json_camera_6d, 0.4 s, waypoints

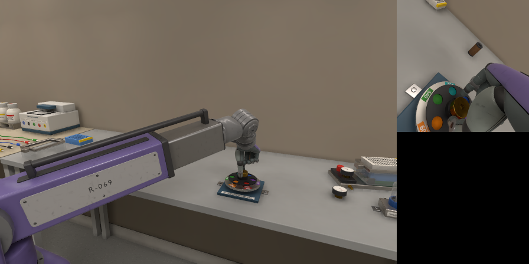R 156 139 857, 0 97 26, 34 -24 91, 20, tips 15 20 122, 15 75 123, 7 34 79, -8 30 73, -18 32 65. Base. Camera 431, 0 -96 -27
{"arm": {"position": [0.156, 0.139, 0.857], "rotation": [-0.940, -0.091, 0.330, 0.342, -0.241, 0.908], "gripper": 0.020, "thumb": [0.015, 0.020, 0.122], "index": [0.015, 0.075, 0.123], "middle": [0.007, 0.034, 0.079], "ring": [-0.008, 0.030, 0.073], "little": [-0.018, 0.032, 0.065]}, "base": [0.000, 0.000, 0.000]}

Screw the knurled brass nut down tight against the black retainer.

{"arm": {"position": [0.158, 0.139, 0.857], "rotation": [-0.988, 0.037, -0.151, -0.155, -0.264, 0.952], "gripper": 0.021, "thumb": [0.016, 0.020, 0.122], "index": [0.015, 0.075, 0.123], "middle": [0.006, 0.036, 0.084], "ring": [-0.009, 0.032, 0.078], "little": [-0.018, 0.032, 0.071]}, "base": [0.000, 0.000, 0.000]}
